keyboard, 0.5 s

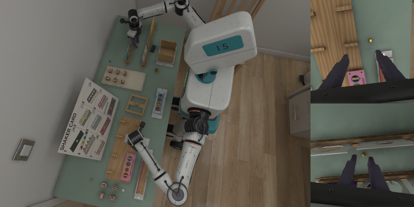R -107 1133 881, 0 100 -1, 42 1 91, 29. L -64 1119 135, 0 100 1, 98 0 -21, 70. Base. Camera 1191, 3 94 33, 100 -3 0

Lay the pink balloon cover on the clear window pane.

R> f10 w1 L> a51 f6 s111
